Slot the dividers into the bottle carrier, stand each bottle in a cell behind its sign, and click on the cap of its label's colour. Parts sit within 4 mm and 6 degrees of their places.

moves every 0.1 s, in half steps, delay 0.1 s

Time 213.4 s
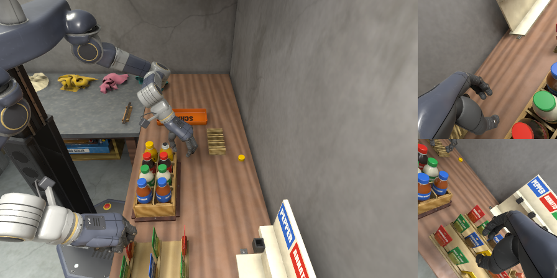C541 R447645323500600500591500541037t515521625i523573625m506573626r490540566l479539560e351616310 L483663422500600500405499532041t516480625i524424626m506424625r490460566l478461560e448628507

L586544545500482498500e488506512
L586544545500484498500e493504505
L586544545500484498500t500501500e498502500
L584544545500482500500e503502493
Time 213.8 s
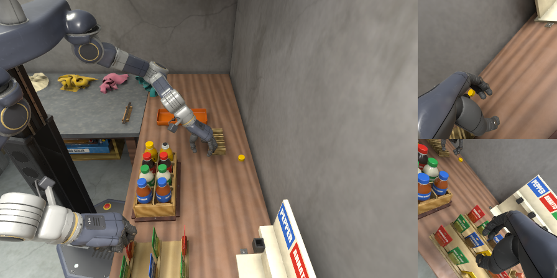C541 R447645323500600500591500541037t515521625i523573625m506573626r490540566l479539560e351617310 L502673432500600500402500519042t515481625i524424626m506424625r490460566l478461560e446629510

L581544544500482500500e506500489
L583544543500482498500e511498484
L584544545500484498500e514496477
L583542543500484498500e519494470
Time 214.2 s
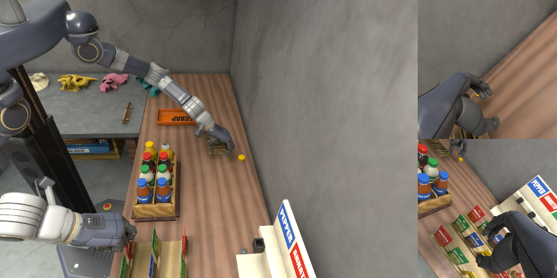C541 R447645323500600500591500541037t515521625i523573625m506573626r490540566l479539560e351617310 L521683442499600500400499506043t515482625i524424626m506424625r490460566l478461560e447629508

L583542543500482498500e524490463
L581540540500482498500e526488456
L572538535500486498500
L554526529500490498500
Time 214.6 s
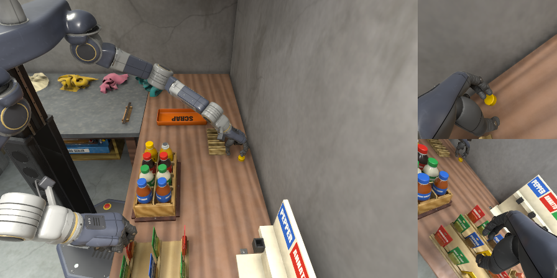C541 R447645323500600500591500541037t515521625i523573625m506573626r490540566l479539560e351617310 L539693451499600500400499493043t515482625i524424626m506424625r490460566l478461560e452627500

L536516518500492498500
L516506507
L502500502
hold
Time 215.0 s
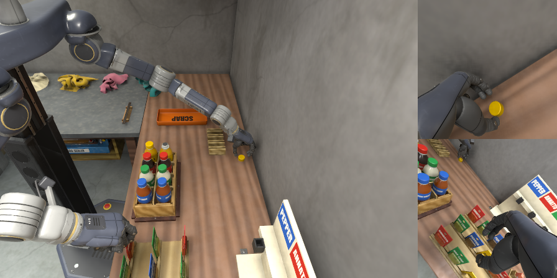C541 R447645323500600500591500541037t515521625i523573625m506573626r490540566l479539560e351617310 L546696454500600500401500489043t515482625i524424626m506424625r490460566l478461560e455626493

hold
L498514500
L498526500t500495500i500505500m500504500
L498528500t500494500m500505500
L498524500t500494500i500506500m500505500
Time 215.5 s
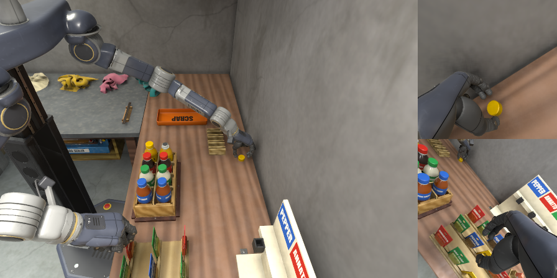C541 R447645323500600500591500541037t515521625i523573625m506573626r490540566l479539560e351617310 L546699454500600500401500489041t515481625i524425626m506425625r490460566l478461560e455626492

L496514503t500495500i500506500m500505500
L496504503t500495500i500506500m500505500
Lt500495500i500506500m500505500
Lt500497500m500505500
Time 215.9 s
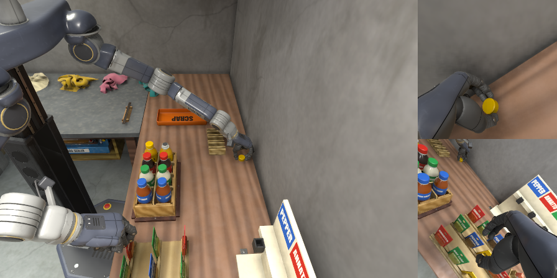C541 R447645323500600500591500541037t515521625i523573625m506573626r490540566l479539560e351617310 L546702454500600500401500489028t515475625i524433626m506432625r490460566l478461560e455627490

Lt500497499i499502499m500501500
Lt500491498i499504499m500502499r500500499l500499499
Lt501485496i499506498m500504498r500500497l501500497
Lt501482495i499507498m500505498l501500497
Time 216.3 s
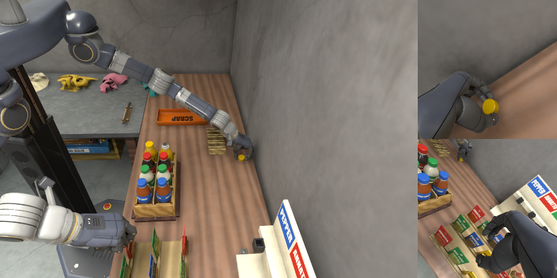C541 R447645323500600500591500541037t515521625i523573625m506573626r490540566l479539560e351617310 L546702454500600500401500489026t515475625i524435626m506434625r490460566l478461560e455627490

L498498502t501484496i499507498m500506498r500500497l501499497
L498484500500502500500t501484496i499508498r500500497l501500497
L492466499500506500500r500500497l500500498
L473444497500514500500i498508498r500500497l500500498e491492552
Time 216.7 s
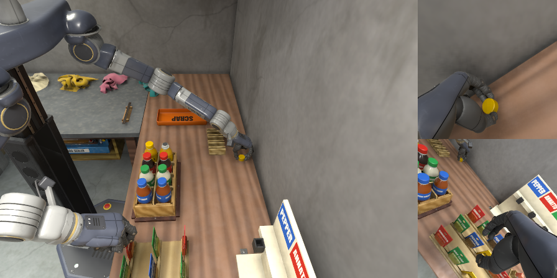C541 R447645323500600500591500541037t515521625i523573625m506573626r490540566l479539560e351617310 L546701454500600500401500489023t515473624i524435625m506434625r490460562l479460556e455627491

L452430493500522500500e482494568
L430430487500526500500t501485496m500507497r500499497l500499498e470502571
L415438481498526500500e465506565
L407448479498526500500e464506560
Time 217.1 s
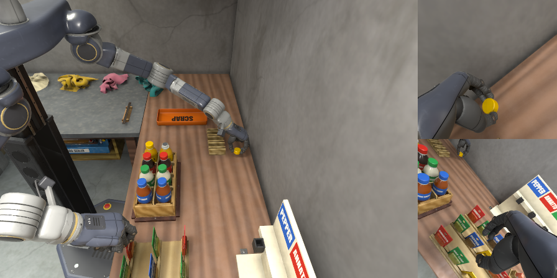C541 R447645323500600500591500541037t515521625i523573625m506573626r490540566l479539560e351617310 L537688452501600500400501504023t515473624i524435626m506434625r491460559l479460553e451627505

L402454478500528502500r499499499l500499498
L400458476500528502500
L400460476500528502500e469502538
L400460476500528502500r500498499e472498536
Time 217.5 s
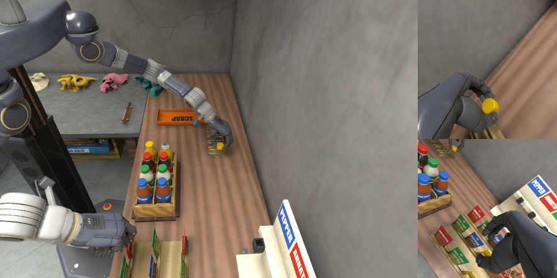C541 R447645323500600500591500541037t515521625i523573625m506573626r490540566l479539560e351617310 L516677447501600500403501524023t515473624i524435626m506434625r490459557l478459551e442629517

L400460478500528502500e475496531
L400460476498528502500e477494529
L400460476500528502500e482492524
L400462478500528502500e486492521
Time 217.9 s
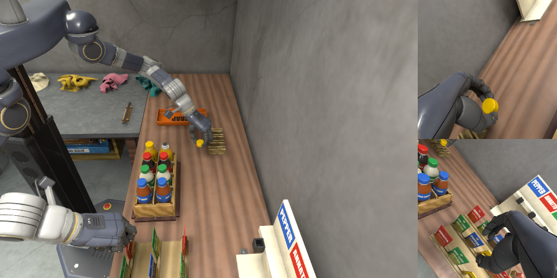C541 R447645323500600500591500541037t515521625i523573625m506573626r490540566l479539560e351616310 L495668442501600500410501544023t515473624i524435626m506434625r490457556l478459551e436628524

L400464476500528502500e489494518
L402468478500526502500e494492511
L411474480500524502500e498494509
L432490484500520500500e497500505
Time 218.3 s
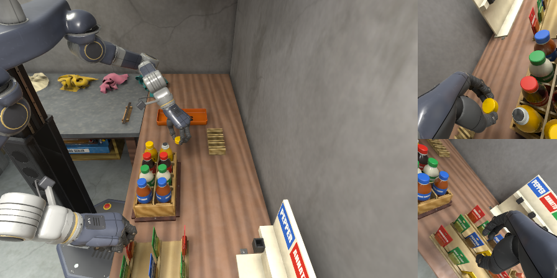C541 R447645323500600500591500541037t515521625i523573625m506573626r490540566l479539560e351616310 L473661437500600500421500561023t515473624i524435626m506434625r490457556l478459551e433627528

L457502490500512500500
L479504496500506502500
hold
hold
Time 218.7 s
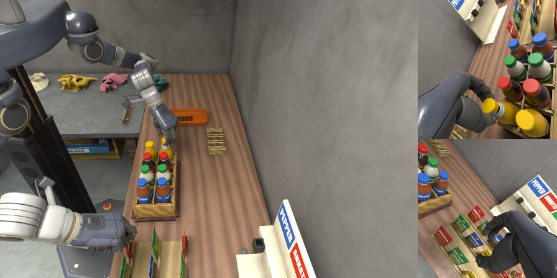C541 R447645323500600500591500541037t515521625i523573625m506573626r490540566l479539560e351617310 L463660434500600500427500569023t515473624i524435626m506434625r490457556l478459551e432627528

hold
hold
L498500502
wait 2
L498504502496500501500
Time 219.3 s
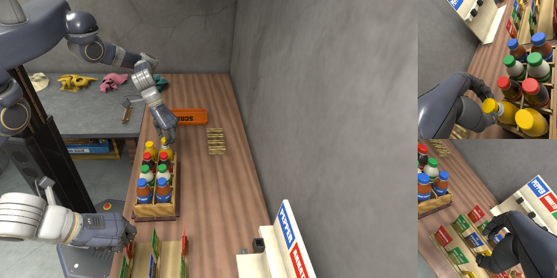C541 R447645323500600500591500541037t515521625i523573625m506573626r490540566l479539560e351617310 L463660434500600500427500569023t515473624i524435626m506434625r490457556l478459551e432627528

L498510502494500501500
L496516503494500501500
L496520503496500501500t501489497i499506498m500505498
L498520502t500496499i500502499m500502499
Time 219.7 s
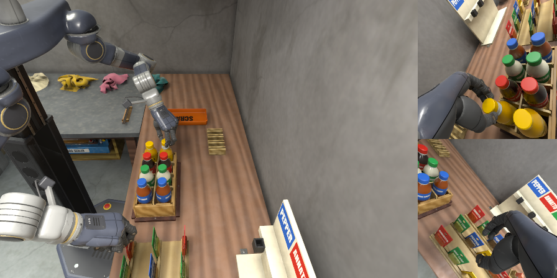C541 R447645323500600500591500541037t515521625i523573625m506573626r490540566l479539560e351617310 L463663434499600497427502569023t515473624i524435626m506434625r490457556l478459551e429629529

L500518502t500501500i500499500m500499500
L498510502t500502500i500498500m500498500
Lt500503500i500497500m500496500
L498500502t500504500i500496500m500495500
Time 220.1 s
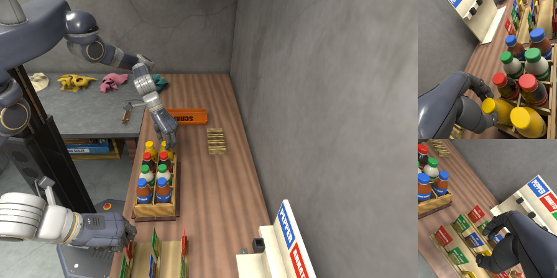C541 R447645323500600500591500541037t515521625i523573625m506573626r490540566l479539560e351617310 L463666434499600496427502569028t515476624i524433625m506432625r490457556l478459551e427630530

L498494502t500504500i500493500m500496500r500502504l500500503
L498486500i500495500r500501503l500501503
L498478500m500499501r500502507l501502506
L502476498r500501505l500501504
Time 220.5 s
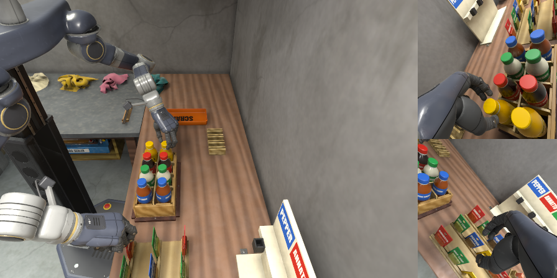C541 R447645323500600500591500541037t515521625i523573625m506573626r490540566l479539560e351617310 L463664434499600496427501569037t515479624i524426625m506428625r490458559l478460554e427630530

L505478495m500499500r500500504l500500503
L512486488504500499500r500500502l500500502
L519496482i500501500r500500502l501501502
L519502482504500497500l501500501
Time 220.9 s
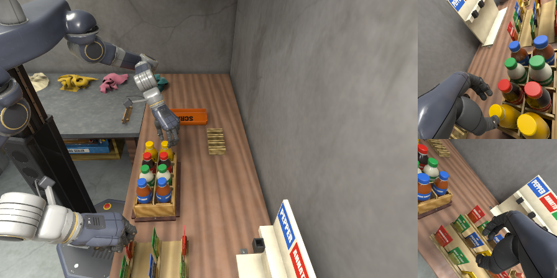C541 R447645323500600500591500541037t515521625i523573625m506573626r490540566l479539560e351617310 L465660432499600498428501569038t515480624i524426625m506427625r490459565l478460558e432628528

L514506487504500497500l500500501
L505512495l500500501
L500518502
L499522504t500499500e493504503
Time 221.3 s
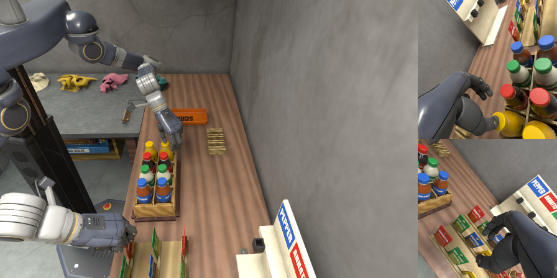C541 R447645323500600500591500541037t515521625i523573625m506573626r490540566l479539560e351617310 L468661429500600500428500569039t515481624i524427625m506427625r490459566l478461560e436628524

L501528504e491504504
L500528502
L501528504t500499501
hold
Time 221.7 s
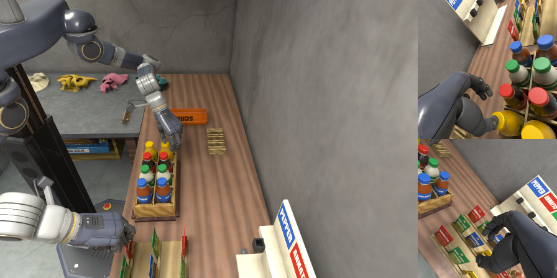C541 R446645323500600500591500541037t515521625i523573625m506573626r490540566l479539560e351616310 L468662429499600500428499569038t514480624i524427625m506427625r490459566l479461560e437627524

hold
L501512504
L501494508
L504468524
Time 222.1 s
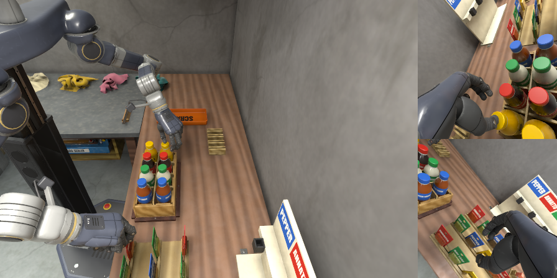C541 R447645323500600500591500541037t515521625i523573625m506573626r490540566l479539560e351617310 L468662430499600501428498569037t515479624i524427625m506427625r490459566l479461560e437627523

L504442544
L503436562
L503448571e461466552
L505464560
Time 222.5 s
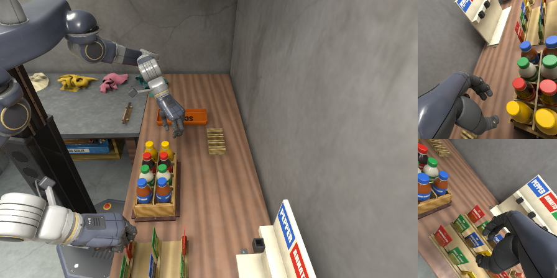C541 R447645323500600500591500541037t515521625i523573625m506573626r490540566l479539560e351617310 L470651440500600500427500569037t515479625i524427625m506427625r490459566l479461560e434623530

L505478540
L503490518
hold
L498500502
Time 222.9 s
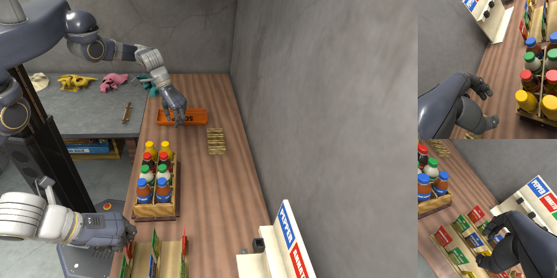C541 R447645323500600500591500541037t515521625i523573625m506573626r490540566l479539560e351616310 L471646447500600500428500569037t515479625i524427625m506427625r490459566l479461560e428619537

hold
hold
hold
hold
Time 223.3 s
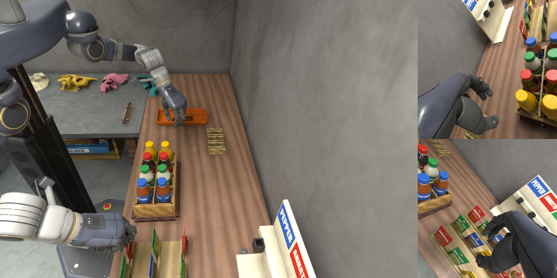C541 R447645323500600500591500541037t515521625i523573625m506573626r490540566l479539560e351616310 L471646447500600500428500569037t515479625i524427625m506427625r490459566l479461560e428619537

hold
hold
hold
hold
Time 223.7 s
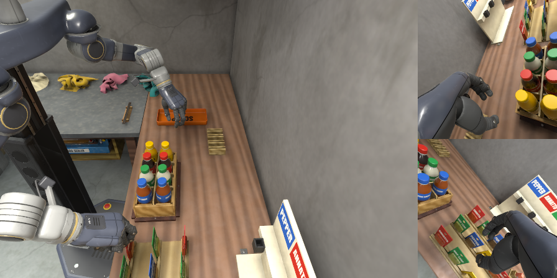C541 R447645323500600500591500541037t515521625i523573625m506573626r490540566l479539560e351616310 L471647447500600500428500569037t515479625i524427625m506427625r490459566l479461560e428619537

hold
hold
hold
hold
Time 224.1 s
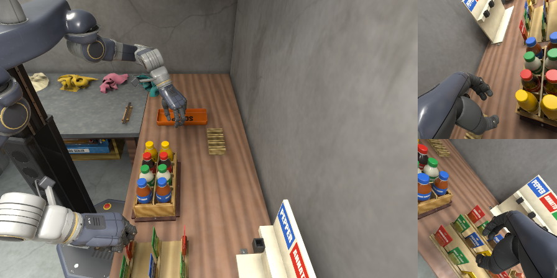C541 R447645323500600500591500541037t515521625i523573625m506573626r490540566l479539560e351616310 L471647447500600500428500569037t515479625i524427625m506427625r490459566l479461560e428619537

done
